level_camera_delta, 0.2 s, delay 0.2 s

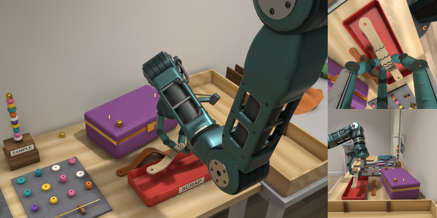R 59 645 810, 8 99 -7, -46 -3 -89, 23, tips 0 -14 153, 26 15 154, -13 7 152. Base. Camera 754, 2 56 83, 100 -3 0

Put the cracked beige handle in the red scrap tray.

R501549501500501499485t500500499i494497498m503499500 B500500500
